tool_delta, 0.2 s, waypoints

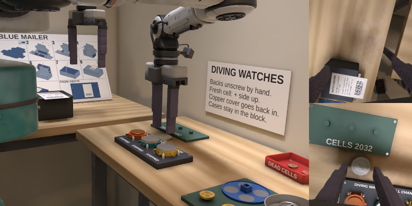R 32 240 863, 0 100 0, 55 0 -84, 53. L -218 97 1093, 0 100 0, 78 0 -62, 128. Base. Camera 277, 1 20 98, 100 -3 0

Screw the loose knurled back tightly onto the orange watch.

R500501503500500500500 B500500500
